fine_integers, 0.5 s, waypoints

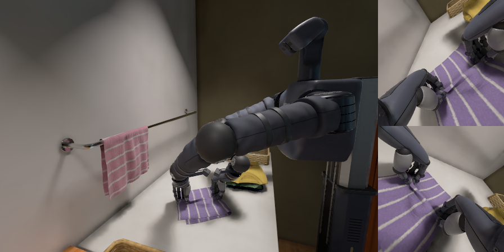R 379 -3 15, 5 2 -100, 70 -72 2, 0, tips 17 46 120, 22 60 125, 4 59 124, -13 56 121, -28 58 110. L 513 56 15, -5 -2 -100, -28 96 -1, 0, tips 16 -44 121, 20 -58 125, 4 -60 124, -13 -56 122, -28 -58 110. Base. Camera 322 804 492, 22 -96 -18, -98 -22 -3
37871,-264,1498,-29080,-11824,-849,0,1731,4635,12048,2198,5991,12504,392,5878,12396,-1261,5597,12142,-2758,5809,10955,51252,5597,1498,4356,-30622,273,4,1639,-4381,12104,2000,-5811,12481,429,-5959,12368,-1294,-5615,12159,-2770,-5793,10961,0,0,0

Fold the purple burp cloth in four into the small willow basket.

37853,-278,2185,-29074,-11822,-785,0,1795,5978,11498,2007,4526,12052,476,5274,12192,-1261,5404,12142,-2736,5575,10955,51338,5788,2073,4343,-30549,281,0,1804,-5920,11477,1990,-4422,11922,435,-5372,12165,-1295,-5463,12162,-2773,-5672,10962,2,0,1
